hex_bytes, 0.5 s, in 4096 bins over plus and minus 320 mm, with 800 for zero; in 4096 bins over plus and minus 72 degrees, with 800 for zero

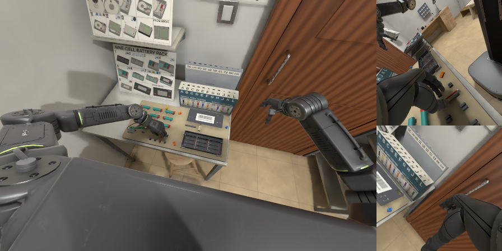R 356 480 341, 0 100 0, 7 0 100, 81, tips 13 -10 103, 18 89 104, 3 89 105, -11 90 102, -24 88 86. L -161 641 306, 0 100 0, -97 0 24, 16, tips 13 -25 105, 20 -54 106, 5 -54 105, -8 -34 55, -18 -33 50. Base. Head 12 60. Camera 695, 0 87 50, 100 0 0

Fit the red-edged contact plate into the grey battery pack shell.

8008008008008008000008008008008008008008008008008008008008008008008007FD88D800800800FFF7FF7C78008018418017FE834801800800800800800800800800800800800
